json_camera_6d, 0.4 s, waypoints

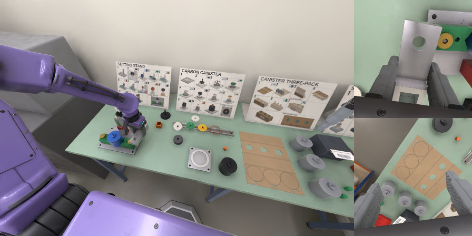R 394 49 262, 0 65 76, -58 -61 53, 94. L -198 76 619, 0 65 76, -94 -25 21, 44. Base. Camera 648, 0 -65 -76
{"right": {"position": [0.394, 0.049, 0.262], "rotation": [-0.811, 0.442, -0.383, -0.585, -0.614, 0.530], "gripper": 0.094}, "left": {"position": [-0.198, 0.076, 0.619], "rotation": [-0.328, 0.716, -0.616, -0.945, -0.252, 0.210], "gripper": 0.044}, "base": [0.000, 0.000, 0.000]}

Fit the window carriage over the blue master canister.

{"right": {"position": [0.393, 0.049, 0.262], "rotation": [-0.811, 0.442, -0.382, -0.585, -0.614, 0.531], "gripper": 0.094}, "left": {"position": [-0.332, -0.022, 0.568], "rotation": [-0.215, 0.738, -0.639, -0.977, -0.166, 0.136], "gripper": 0.035}, "base": [0.000, 0.000, 0.000]}
